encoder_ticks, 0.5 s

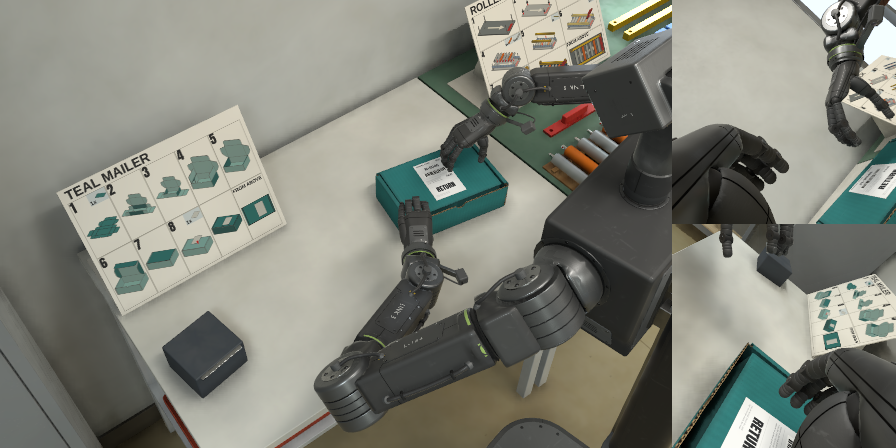R joints 47 61 -63 101 -88 47 143, 494 -213 155, 4 7 -100, 45 89 8, 64, tips 12 1 105, 18 78 105, 3 78 106, -11 78 103, -24 77 91. L joints 47 48 -91 120 -48 -31 102, 443 3 180, 48 -51 -71, -49 51 -71, 66, tips 12 0 104, 18 -78 105, 3 -78 105, -10 -78 103, -23 -80 90. Torso joints 866. Base. Camera -181 819 1391, 47 -44 -76, -72 -69 -5
2586,2743,1337,3202,1048,2580,3675,64,12,1,105,18,78,105,3,78,106,-11,78,103,-24,77,91,2580,2599,1015,3418,1498,1701,3207,66,12,0,104,18,-78,105,3,-78,105,-10,-78,103,-23,-80,90,866,0,0,2048

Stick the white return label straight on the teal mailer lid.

2520,2942,1405,3254,1266,2583,3495,67,12,0,105,18,79,105,4,78,106,-10,79,102,-23,80,89,2580,2598,1015,3416,1498,1701,3208,66,12,0,104,18,-78,105,3,-78,105,-10,-79,103,-23,-80,90,866,0,0,2048
